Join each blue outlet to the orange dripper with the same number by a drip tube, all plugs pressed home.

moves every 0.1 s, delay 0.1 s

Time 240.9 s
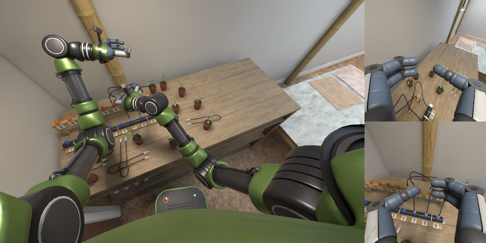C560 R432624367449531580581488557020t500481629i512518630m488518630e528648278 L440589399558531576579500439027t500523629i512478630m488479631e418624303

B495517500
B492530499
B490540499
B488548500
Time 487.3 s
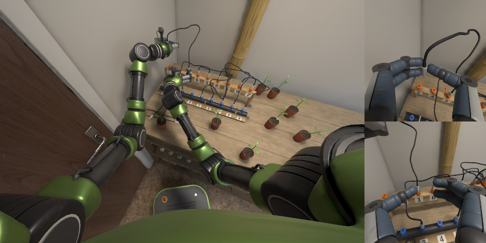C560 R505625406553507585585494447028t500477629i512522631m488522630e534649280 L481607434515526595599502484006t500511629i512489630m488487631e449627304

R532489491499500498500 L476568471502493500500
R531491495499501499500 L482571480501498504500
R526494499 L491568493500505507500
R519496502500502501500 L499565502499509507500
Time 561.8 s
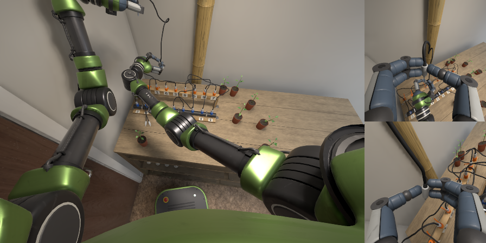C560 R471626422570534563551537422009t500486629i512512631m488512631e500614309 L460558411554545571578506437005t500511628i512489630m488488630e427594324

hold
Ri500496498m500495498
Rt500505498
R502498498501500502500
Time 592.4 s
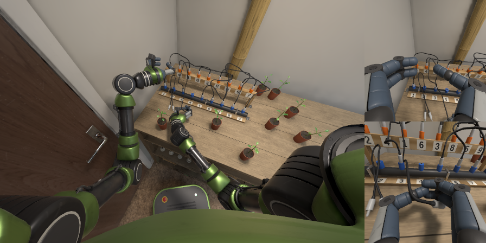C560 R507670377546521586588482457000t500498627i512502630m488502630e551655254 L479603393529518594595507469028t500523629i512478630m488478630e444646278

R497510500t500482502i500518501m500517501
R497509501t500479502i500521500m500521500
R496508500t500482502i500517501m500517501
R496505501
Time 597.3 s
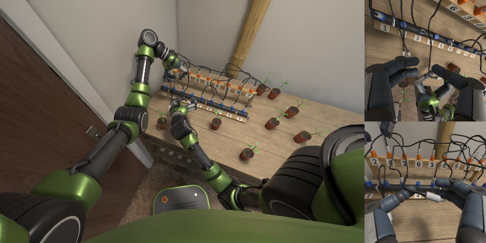C560 R509649375546521586588482457034t500474629i512525631m488525630e551655254 L494634396528596497595472484023t500520630i512481631m488480631e452609318

L509526494490497488500
L512526493
L511522494
L507514496
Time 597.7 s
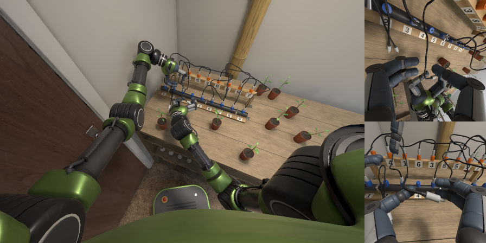C560 R509649375546521586588482457034t500474629i512525631m488525630e551655254 L497642395544588483589455493023t500520630i512481631m488480631e450608319

L503506498500500500500
hold
hold
L500499498
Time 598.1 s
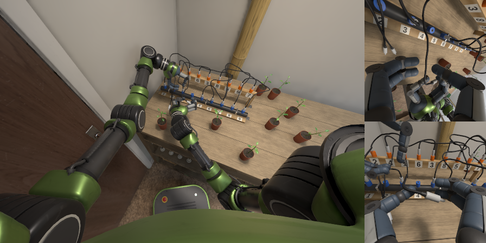C560 R509649376546521586588482457034t500474629i512525631m488525630e551655254 L499646394544588483589454493023t500520630i512481631m488480631e450609318

hold
L500499498
L501500498
L505507498
L509515497
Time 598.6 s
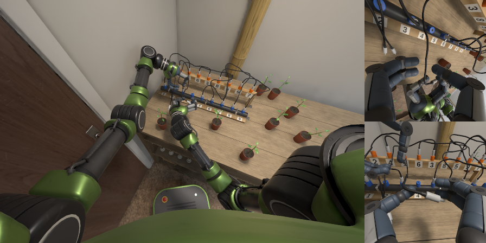C560 R509649376546521586588482457034t500474629i512525631m488525630e551655254 L499646394544588483589454493023t500520630i512481631m488480631e451609318

L512520496
L511520496501501500500
L509517496
L507512496
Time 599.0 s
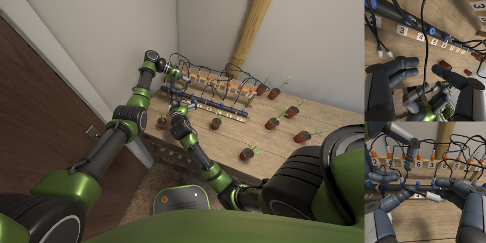C560 R509649376546521586588482457034t500474629i512525631m488525630e551655254 L502652393544588483589454493023t500520630i512481631m488480631e452610318

L504507497
hold
hold
hold
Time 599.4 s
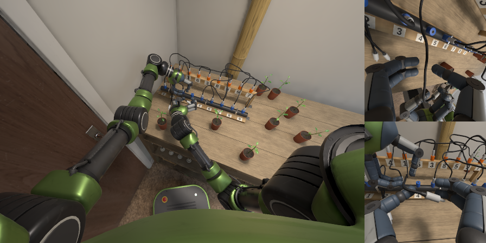C560 R509649376546521586588482457034t500474629i512525631m488525630e551655254 L504656393544588483589454492023t500520630i512481631m488480631e453610317

Lt500496500i500505500m500505500
Lt500495500
Lt500495500i500506500m500505500
Lt500495500i500506500m500506500
Lt500495500i500506500m500505500
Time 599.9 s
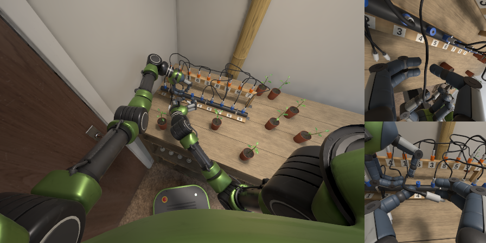C560 R509649376546521586588482457034t500474629i512525631m488525630e551655254 L504656393544588483589454492014t500516630i512485631m488485631e453610317

Lt500495500i500506499m500506499
Lt500495500i500506499m500506499
Lt500495500i500506500m500505500
Lt500495500m500505500
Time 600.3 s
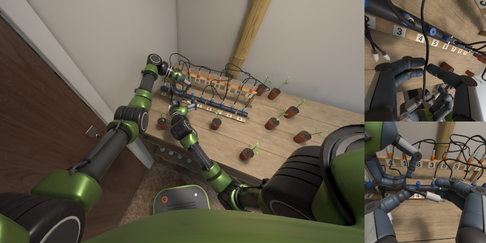C560 R509649376546521586588482457034t500474629i512525631m488525630e551655254 L504656393544588483589454492002t500510630i512492631m488491631e453610317

Lt500499499i500506499m500506499
Li500502498m500507499
hold
Lt500495498i500503498m500502498
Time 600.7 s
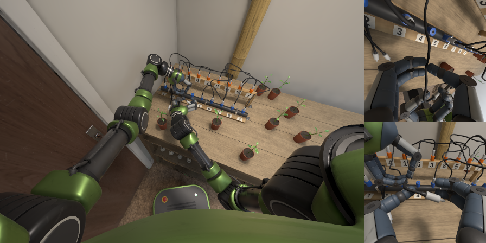C560 R509649376546521586588482457034t500474629i512525631m488525630e551655254 L504656393544588483589454492000t500511631i512494632m488495632e453610317

Lt500493496i500505497m500503497
Lt500492496i500506497
Lm500504497
hold
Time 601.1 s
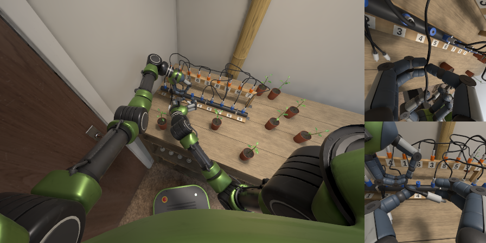C560 R509649376546521586588482457034t500474629i512525631m488525630e551655254 L504656393544588483589454492000t500510630i512494631m488494632e453610317

hold
hold
R500501499t500501500i500499500m500499500 L500492499
R500503499t500504498i500497499m500497499 L500486499
R499506498t500501500i500499500m500499500 L500479499
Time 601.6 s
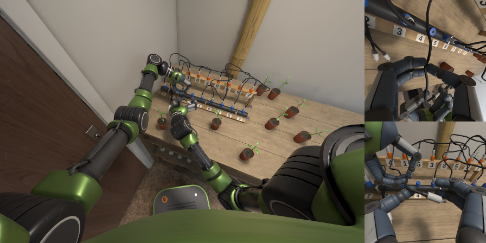C560 R509649376546521586588482457034t500474629i512525631m488525630e551655254 L504655393544588483589454492000t500510630i512494631m488494631e453610317

R499506497t500505498i500496499m500496499 L500476499500499501500
R498506495t500501501i500498500m500498500 L499474499501496506500
R497505494t500503499i500497499m500498499 L499473500502493512500
R497504493t500499501i500500501m500500501 L499473500503491516500
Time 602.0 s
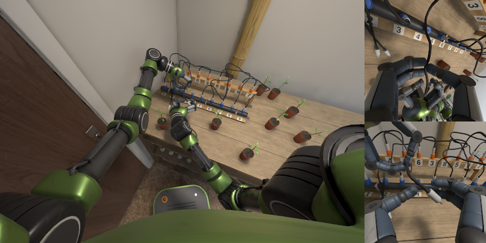C560 R509652375546521586588482457027t500478628i512522630m488522630e551655253 L504648393542589484590456493000t500509630i512494631m488494631e453611317

R496503492 L499473501503490518500
R496501490502499499500t500499501 L498475502503489519500
R495499489503499499500 L497476504503489520500
R496496489503499499500 L497478504503489521500
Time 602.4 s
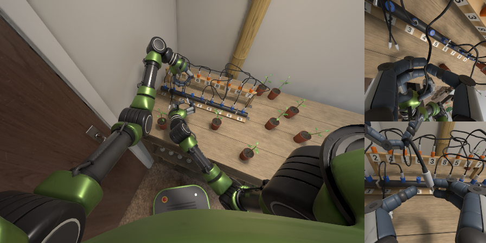C560 R507653373546521586589482457027t500477629i512522631m488522631e552655252 L503639394524597491597476503000t500509630i512494631m488494631e457612316

R496494489503499499500 L497479505504488521500
R496491489503499498500 L497482505504488521500
R497488489504499498500 L496483505504489521500
R497486490504499498500 L496486505503489520500
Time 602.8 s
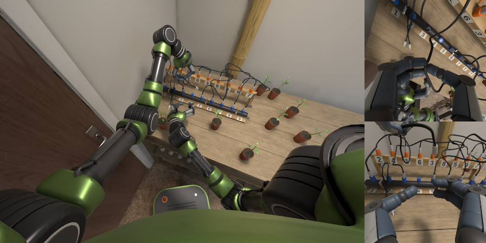C560 R506651369545517588589482458028t500477629i512522631m488522631e554655250 L501632396500600497599501517000t500509630i512494631m488494631e464608317

R498484491 L496487506503489520500
R499482493503499499500 L496488506503490519500
R500481495503499499500 L496489506503491518500
R502480497503499499500 L496491505503492516500
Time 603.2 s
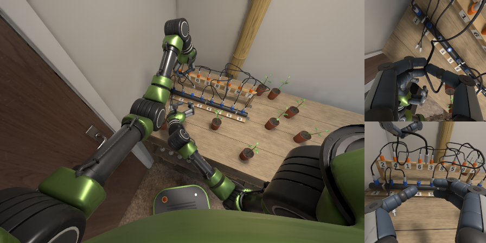C560 R505646366544512589589482458028t500477629i512522631m488522631e555655249 L499627399476597499592523530000t500509630i512494631m488494631e471602318

R502481498503500499500 L496492505503492514500
R502482499 L497493504503493512500
R502485499502500499500 L497494503502494510500
R501489500
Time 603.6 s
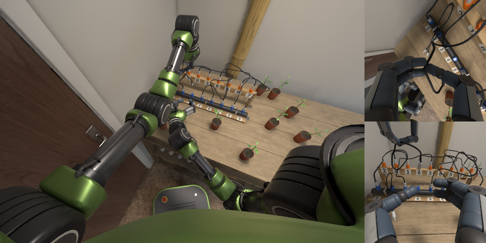C560 R506639366544509589589483458028t500477629i512522631m488522631e555655249 L498625401459591499583538540000t500509630i512494631m488494631e476596319

L498498500501499503500
R500498499 L499499499
hold
hold
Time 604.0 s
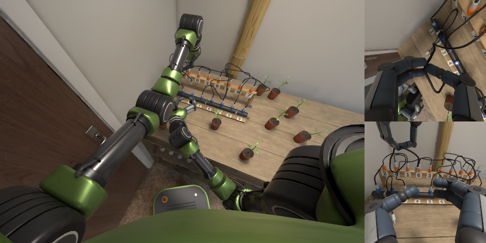C560 R506637366544508590589482458028t500477629i512522631m488522631e555655249 L497624402454589498580542543000t500509630i512494631m488494631e477594319

hold
hold
R501497501502500502500 L499498494494503495500
R502495502503499504500 L499497490487505491500
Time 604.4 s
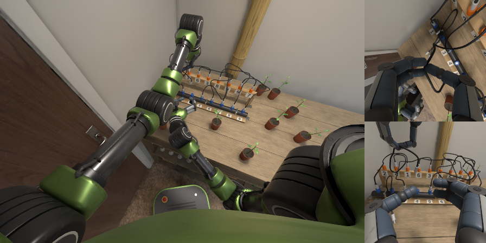C560 R506637366544508590589482458028t500477629i512522631m488522631e555655249 L497624402454589498580542543000t500509630i512494631m488494631e477594319

R504493503505499506500 L498495487482507487500
R504492503505499506500 L498496486481508487500
R504493503505499505500 L499496486484507488500
R504493503504499504500 L499496486487506490500
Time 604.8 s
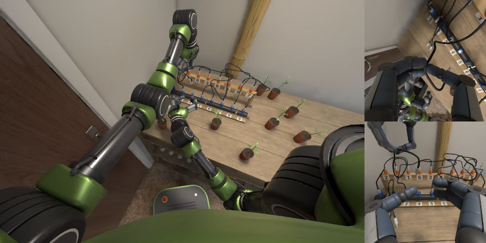C560 R508635367543506590590490458028t500477629i512522631m488522631e555655248 L497623398464592485588538529000t500509630i512494631m488494631e474588323

R504495502 L499496489492503494500
R502496501 L499497492496502497500
L499498495
R500498499
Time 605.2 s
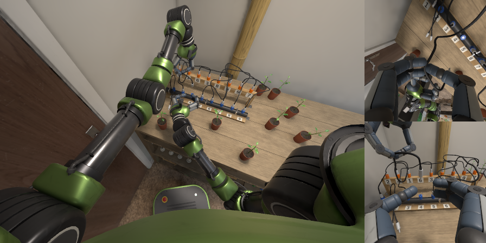C560 R509633368542505591591495459028t500477629i512522631m488522631e556655248 L498622394471593476592534520000t500509630i512494631m488494631e471585324

hold
hold
hold
hold
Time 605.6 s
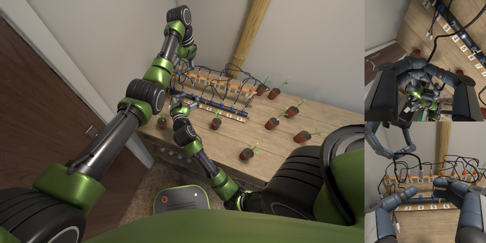C560 R509633369542505591591495459028t500477629i512522631m488522631e556655248 L498622394472593476592533519000t500509630i512494631m488494631e471586324

hold
hold
R498499498
hold
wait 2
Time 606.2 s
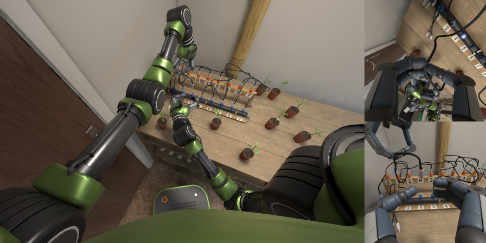C560 R509633368542505591591494459028t500477629i512522631m488522631e556655248 L498622394471593476592533519000t500509630i512494631m488494631e471586324

R500498514498500503500
R501496527496500505500
R504495532495500506500
R505497526496500504500
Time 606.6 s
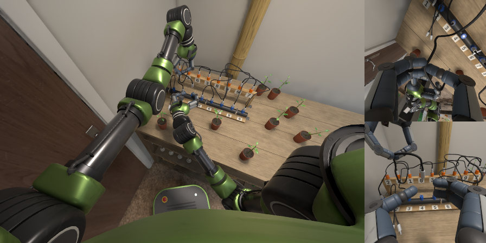C560 R509632373541508591591496459028t500477629i512522631m488522631e553655251 L497622394471593476592533519000t500509630i512494631m488494631e471586324

R504498514
R502498505
hold
hold
